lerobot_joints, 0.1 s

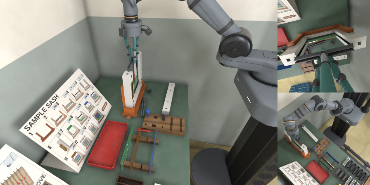R joints 17 1 42 68 -24 83 -67, 640 -178 1049, 0 0 -100, 44 -90 0, 22. Torso joints 825. Base. Camera 478 600 1468, 14 -76 -64, -99 -15 -3
{"j1.pos": 16.6, "j2.pos": 0.7, "j3.pos": 42.4, "j4.pos": 67.8, "j5.pos": -23.8, "j6.pos": 83.0, "j7.pos": -67.3, "grip.pos": 17, "t1.pos": 825.4, "forward.pos": 0.0, "left.pos": 0.0, "turn_left.pos": 0.0}

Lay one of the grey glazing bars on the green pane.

{"j1.pos": 16.6, "j2.pos": 1.0, "j3.pos": 42.5, "j4.pos": 70.2, "j5.pos": -21.9, "j6.pos": 79.1, "j7.pos": -66.8, "grip.pos": 0, "t1.pos": 825.4, "forward.pos": 0.0, "left.pos": 0.1, "turn_left.pos": 0.0}
